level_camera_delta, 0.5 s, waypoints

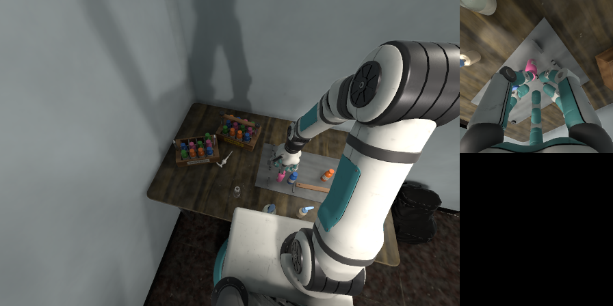R 243 766 397, -1 100 0, 39 0 92, 27, tips 0 -22 146, 20 -6 146, 13 17 146, -13 17 146, -21 -6 146. Base. Camera 923, 0 86 52, 100 0 0

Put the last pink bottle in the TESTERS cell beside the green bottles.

R516518494499502500500t500501500i499500500m500500501r500500500l500500500 B500500500
